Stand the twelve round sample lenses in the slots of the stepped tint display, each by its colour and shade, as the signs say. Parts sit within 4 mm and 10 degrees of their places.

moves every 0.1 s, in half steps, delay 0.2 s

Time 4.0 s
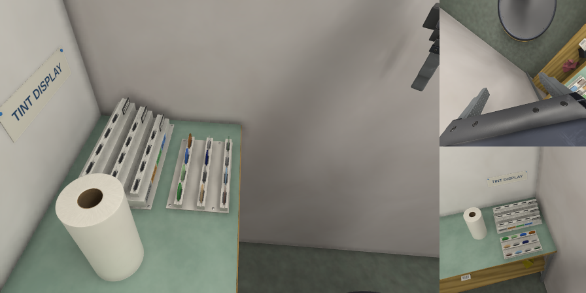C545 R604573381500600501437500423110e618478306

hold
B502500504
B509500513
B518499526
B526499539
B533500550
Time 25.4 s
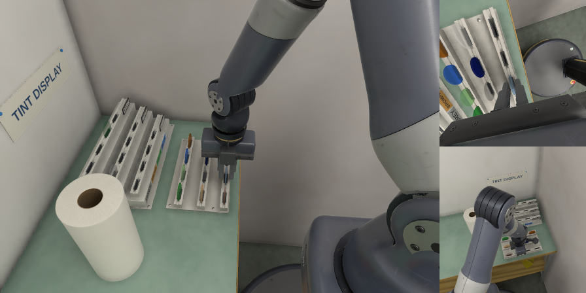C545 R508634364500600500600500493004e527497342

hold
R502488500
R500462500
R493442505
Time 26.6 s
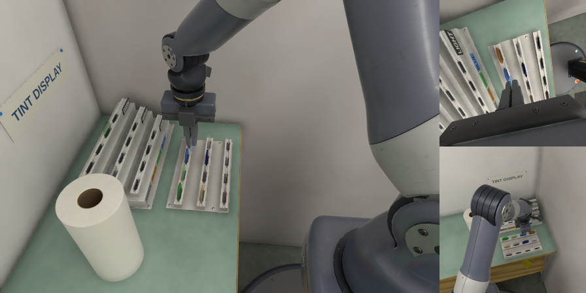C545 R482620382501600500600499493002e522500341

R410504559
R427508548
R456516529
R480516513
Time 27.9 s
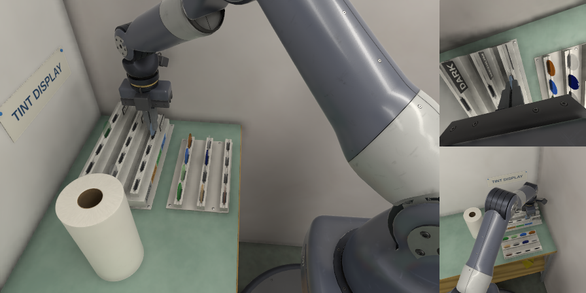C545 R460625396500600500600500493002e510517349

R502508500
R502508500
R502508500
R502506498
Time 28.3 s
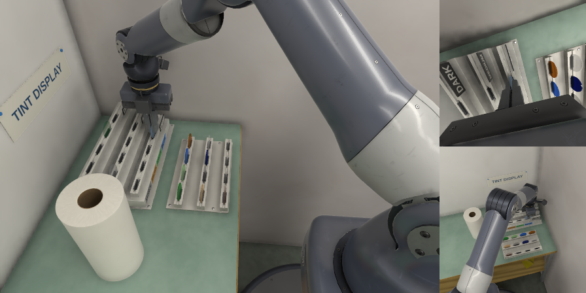C545 R460627396500600500600500493002e510518349

hold
hold
hold
R502502500500500500512
hold
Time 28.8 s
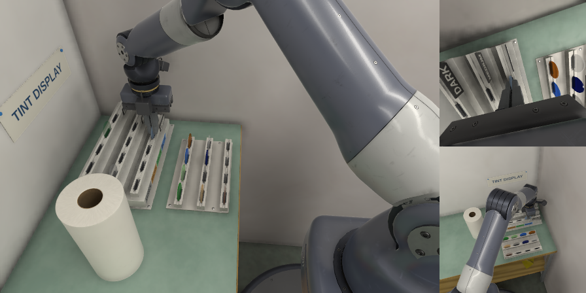C545 R460628396500600500600500493002e510519350

hold
hold
R500490500500500500509
R500470500
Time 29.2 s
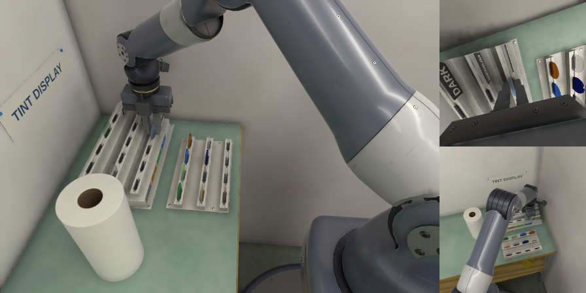C545 R460628396500600500600500493014e509519350

R505456495
R516452485
R530460471
R547478452
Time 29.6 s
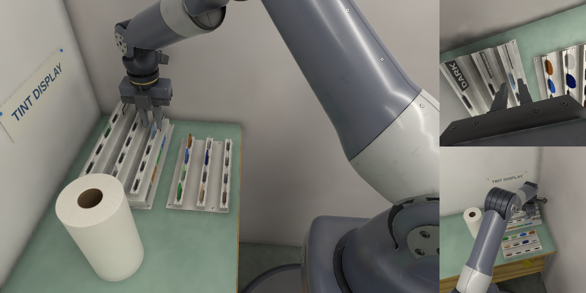C545 R462619394500600500600500493023e512513347

R561494440
R570498432
R576498429
R576498427
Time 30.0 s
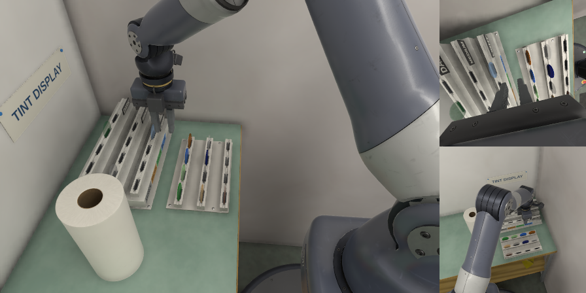C545 R474618383500600500600500493023e519502340

R574500428
R572502430
R572508432
R576522429
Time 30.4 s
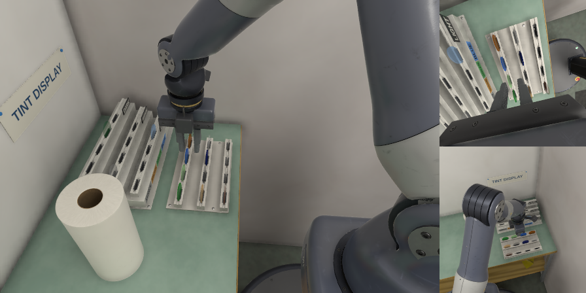C545 R490618367500600500600500493023e527492333

R567532437
R554540447
R535542466
R520544483
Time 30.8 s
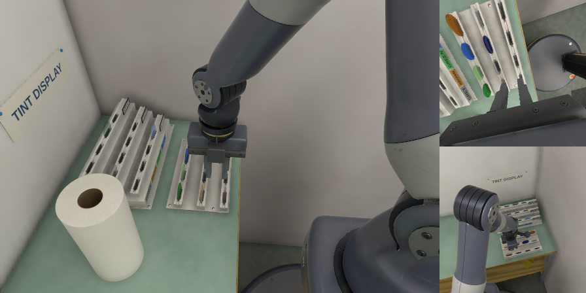C545 R504625353500600500600500493023e530489330

R507538493
R502528498
R500516500
hold
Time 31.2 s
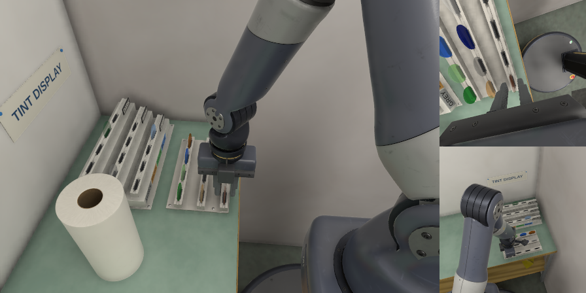C545 R507633351500600500600500493023e525494334

hold
hold
R502500500500500500477
hold
hold
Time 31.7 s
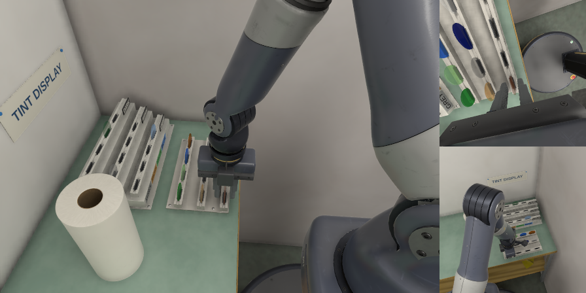C545 R507634351500600500600500493019e524494335

hold
hold
hold
R500490500
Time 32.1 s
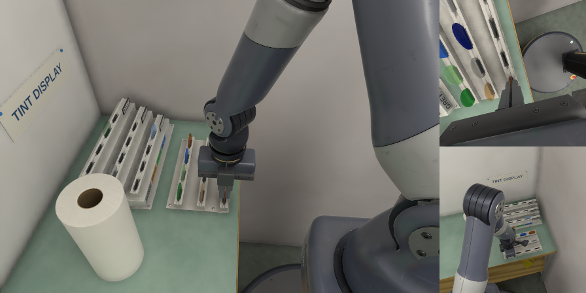C545 R507634351500600500600500493002e524494335

R500472500
R494454501
R479438505
R457430511
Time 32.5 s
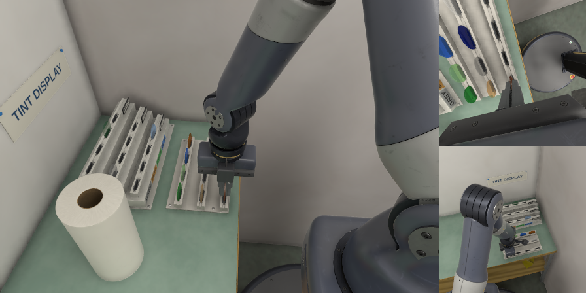C545 R505627351500600500600500493002e528491331

R438428516
R424428520
R422430520
R421438523
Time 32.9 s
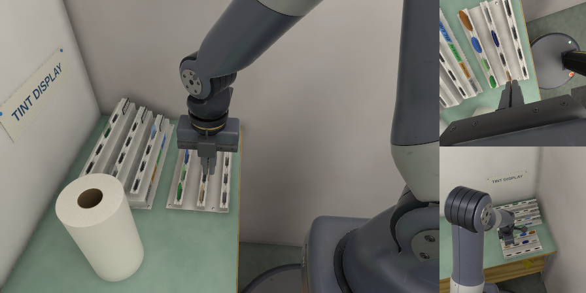C545 R491611355501600500600499493002e532486324

R422460520
R424482520
R422492520
R423498522
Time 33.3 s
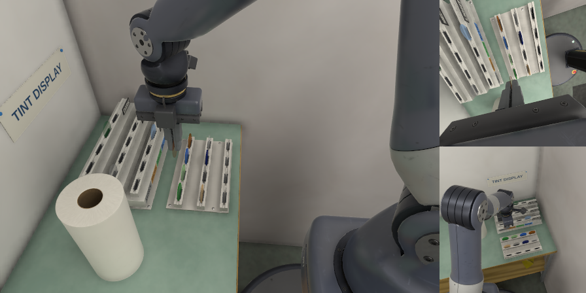C545 R476603359501600500600499493002e527488323

R422500520
R420502521
R422506520
R425512522
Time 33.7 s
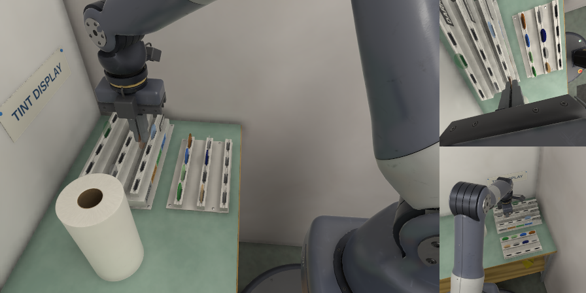C545 R459603364501600500600499493002e517496327

R425518522
R428524519
R438528516
R455526511
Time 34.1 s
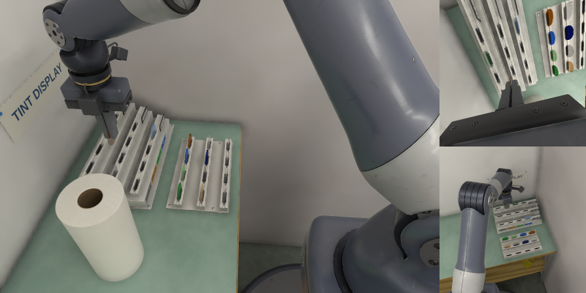C545 R442607368501600499600499493002e505508331

R479518505
R496508503
hold
hold
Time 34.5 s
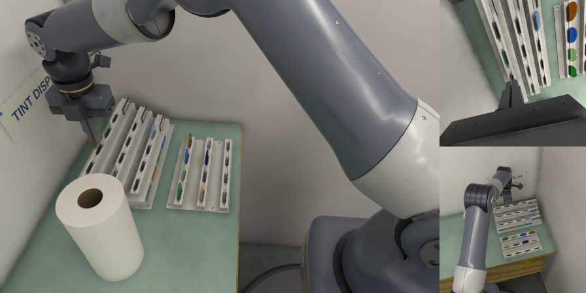C545 R435611370500600500600500493002e501514333

hold
R502500498
R502502498
R502506498
R502508498
R502508498
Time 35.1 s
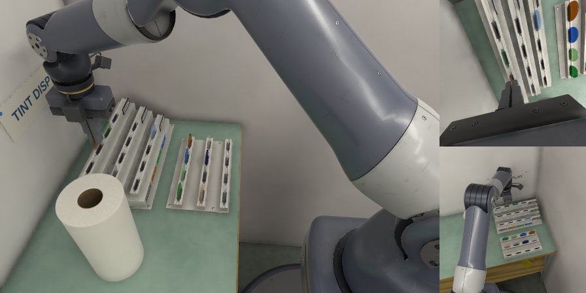C545 R435612370500600500600500493002e501515333

R502508500
R502510500
R502510500
R502508500
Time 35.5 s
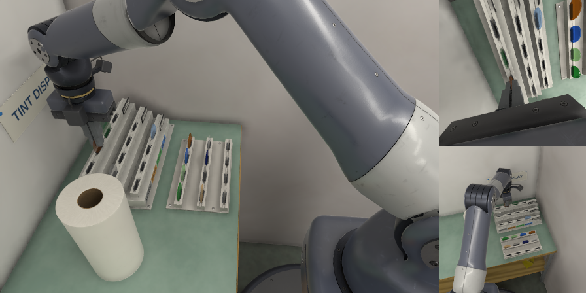C545 R435614370500600500600500493002e500516333

hold
hold
R502500500500500500512
hold
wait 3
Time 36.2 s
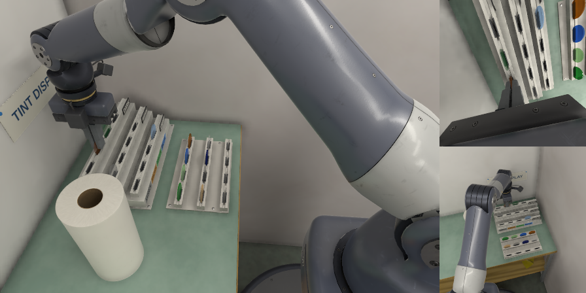C545 R435616370500600500600500493002e500516334

hold
hold
hold
R502488500500500500509
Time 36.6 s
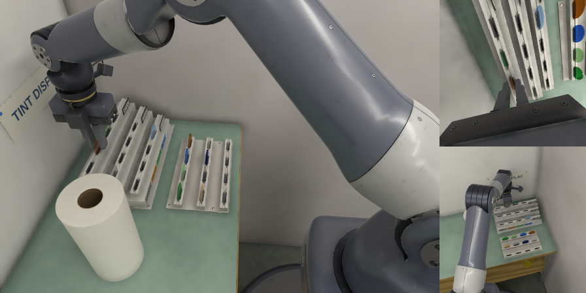C545 R435616370500600500600500493014e500516334

R502468500
R506452501
R519448507
R541460514
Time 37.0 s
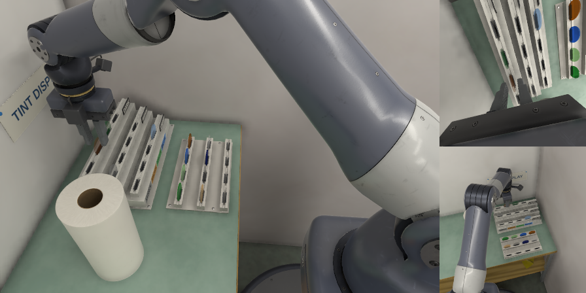C545 R436610370500600500600500493023e501513333

R565480524
R584502531
R595520536
R599530535
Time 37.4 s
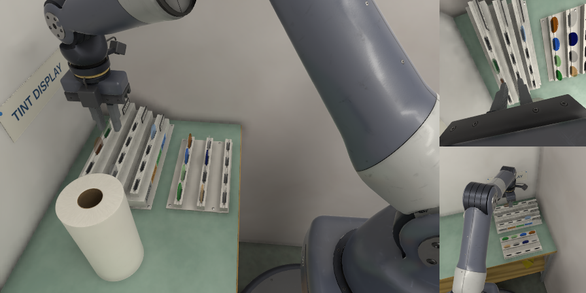C545 R448606375500600500600500493023e509505334

R595536536
R595540536
R597540535
R599540535
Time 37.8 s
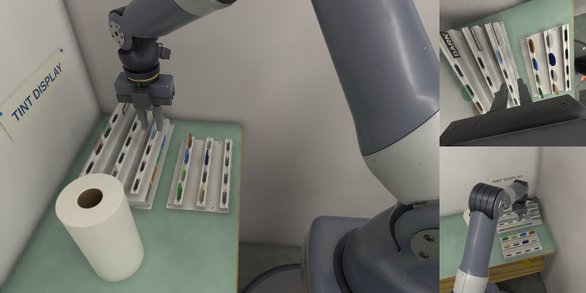C545 R469614383500600499600500493023e518502340

R597540535
R586540533
R571540525
R549540517
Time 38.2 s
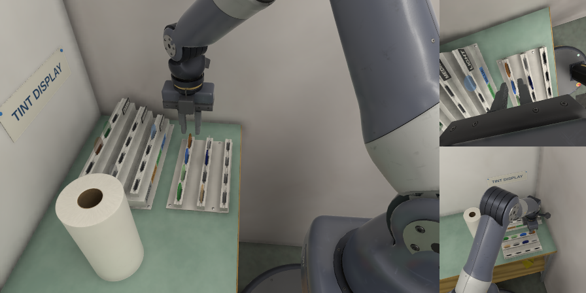C545 R492624391500600500600500493023e526502347

R524540508
R509536503
R502524500
R500514500
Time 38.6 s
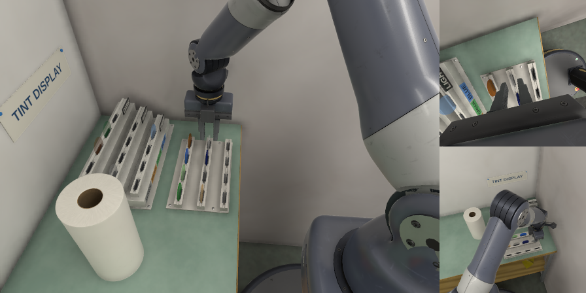C545 R497632393500600499600500493023e526506352

hold
hold
hold
R500498498500500502477
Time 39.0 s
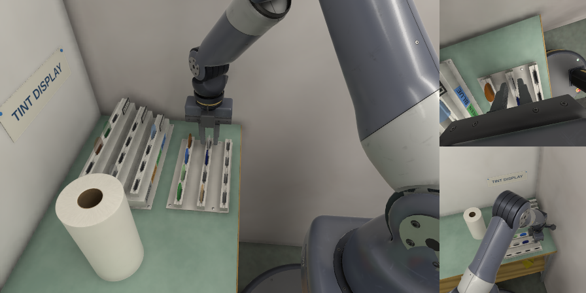C545 R497634393500600500600499493023e526507353

hold
hold
hold
hold
hold
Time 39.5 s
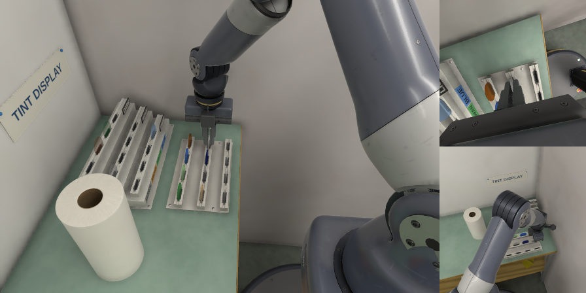C545 R497634393500600500600500493002e526507353

R502490500
R502472500
R493452491
R478434477
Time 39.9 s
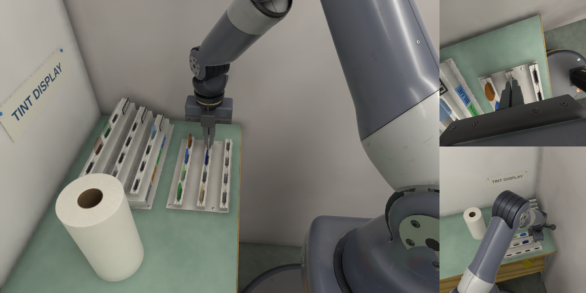C545 R497631393500600500600500493002e527505352

R459436458
R440456439
R425476425
R423490423
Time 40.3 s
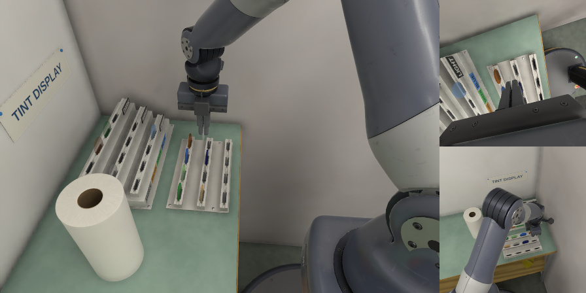C545 R490620387500600500600500493002e526498342

R423498425500500500500
R421500423
R425506425
R428516426
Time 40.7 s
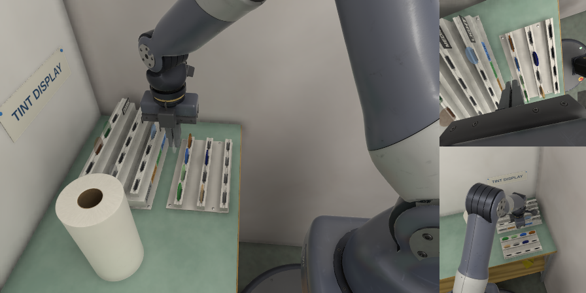C545 R473618370500600500600500493002e517498333

R442524440
R464526465
R483520484
R497508494
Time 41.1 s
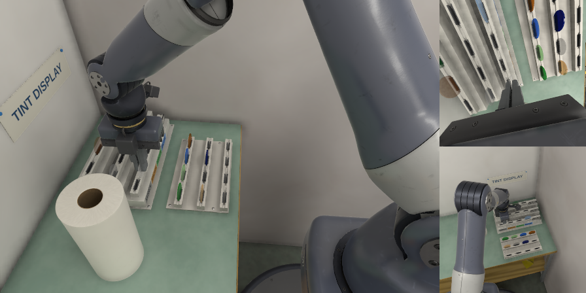C545 R458622356500600500600500493002e509503328

R502500500
hold
hold
hold
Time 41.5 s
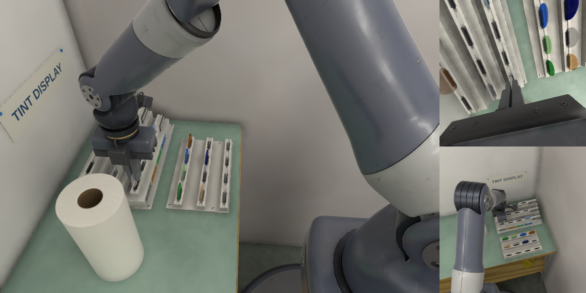C545 R457624355500600500600500493002e508503328

hold
R500504500
R500508500
R500510500
R502508500
R502508500
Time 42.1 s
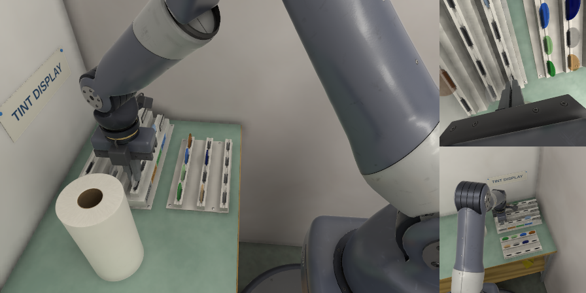C545 R457625355500600500600500493002e507504328

R502510498
R502510500
R502508500
hold
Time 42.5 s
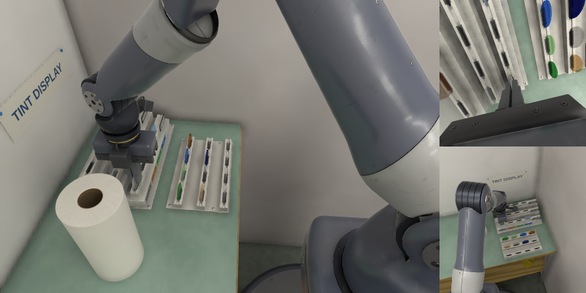C545 R457628354500600500600500493002e506505328

R500504500
hold
hold
R500504500500500500512
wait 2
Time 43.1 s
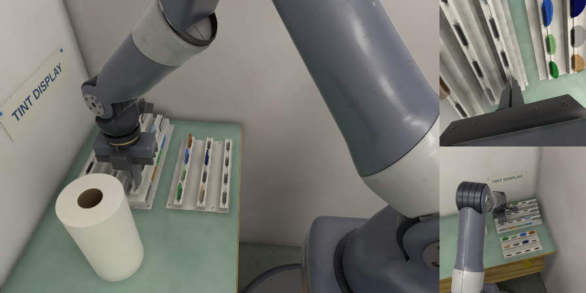C545 R457628354500600500600500493002e506506328

R502498502
R502488500500500500509
R502468500
R509454505
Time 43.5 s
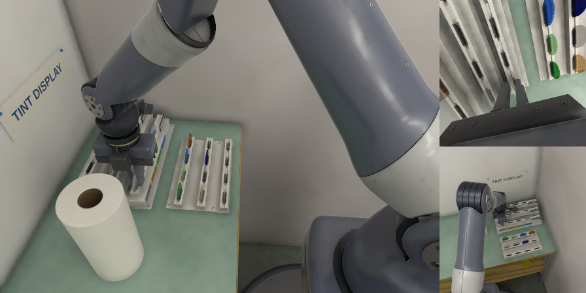C545 R457628355500600500600500493018e506506328

R525452516
R545460527
R565478540
R577496549
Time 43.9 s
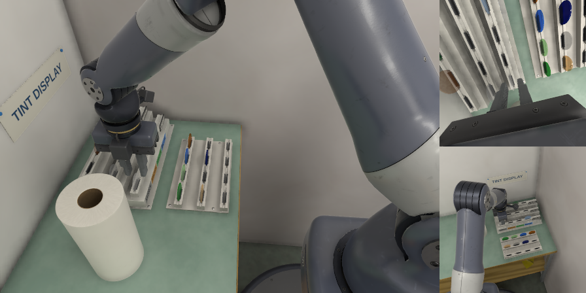C545 R461619357500600500600500493023e513499328

R581502550
R581506550
R579518548
R577532549500500500500
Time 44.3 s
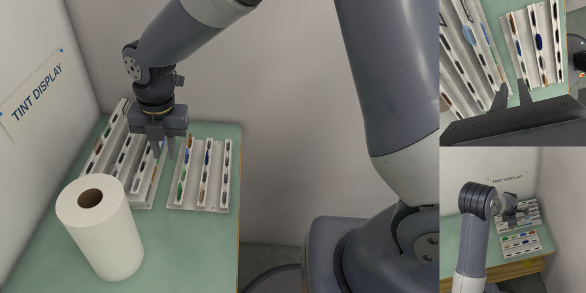C545 R477618368500600500600500493023e521496334

R572540543
R556544534
R531544519
R511540506
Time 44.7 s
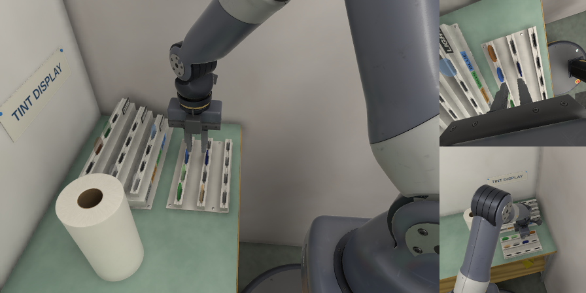C545 R493626378500600499600500493023e526499343

R502530502
R500516500
hold
hold
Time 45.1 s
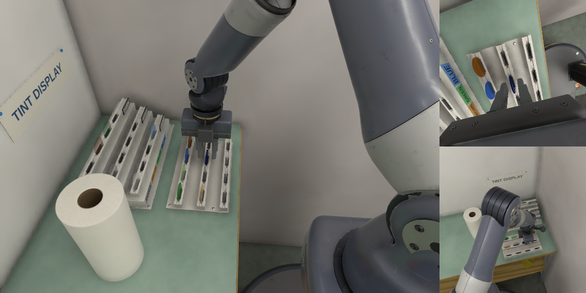C545 R496634379500600500600500493023e524503347

hold
R502500498500500500477
hold
hold
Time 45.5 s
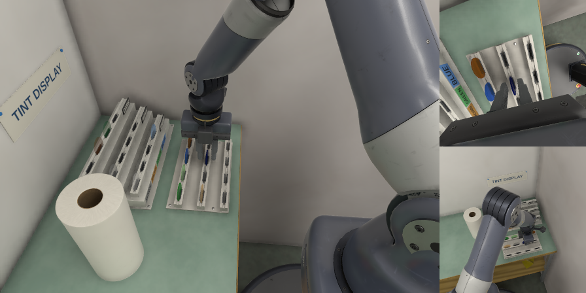C545 R496634379500600500600500493013e524503347

R500498500
hold
hold
R500490500
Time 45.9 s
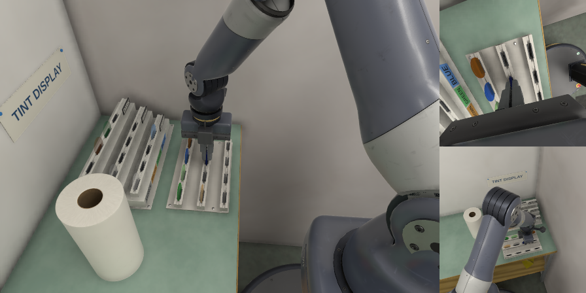C545 R496634379500600500600500493002e524503347

R500472500
R496454501
R486438504
R469428509
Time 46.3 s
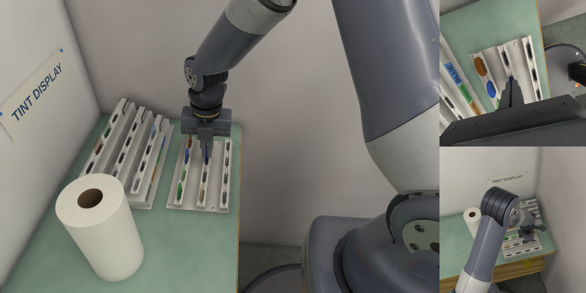C545 R495629379500600500600500493002e526500344

R448428514
R430432521
R421444525
R417462525
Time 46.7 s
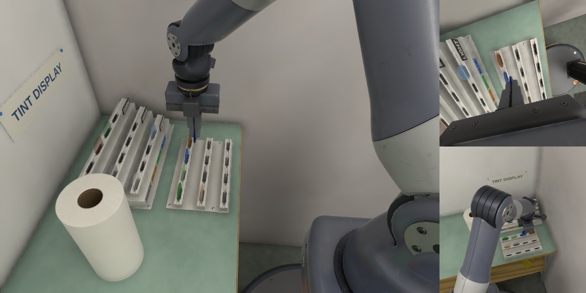C545 R485613383500600500600500493002e526496339

R419482525
R417496525
R419500525
R417500525
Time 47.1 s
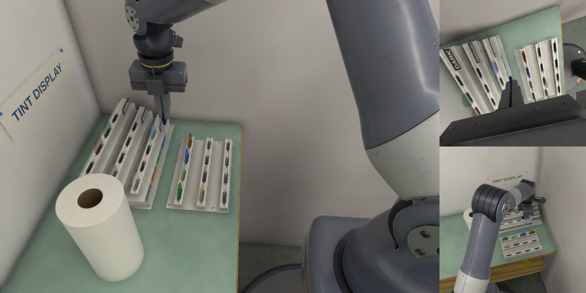C545 R467608388501600499600499493002e518503341

R419500525
R421502525
R425504524
R434510521
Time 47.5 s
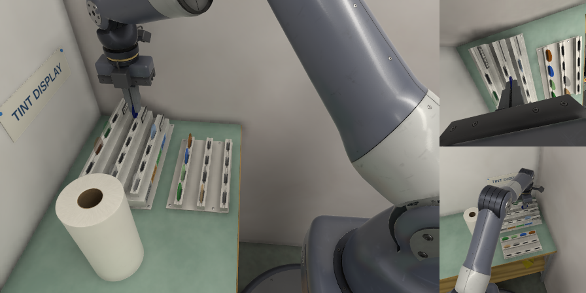C545 R446608395501600499600499493002e508516345

R456516513
R477516508
R492508503
hold
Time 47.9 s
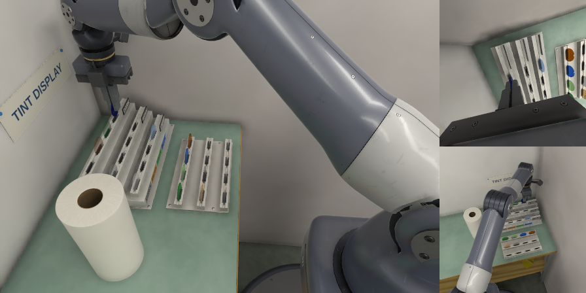C545 R438611397501600500600499493002e501529348

hold
R502500498
R502506498
R502508498
R502508498
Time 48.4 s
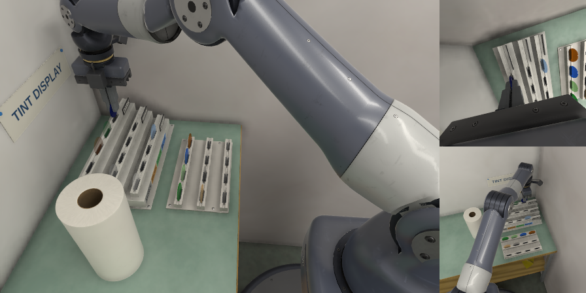C545 R438612397500600500600500493002e501529348

R502508500
R502508500
R502506500
R502506498
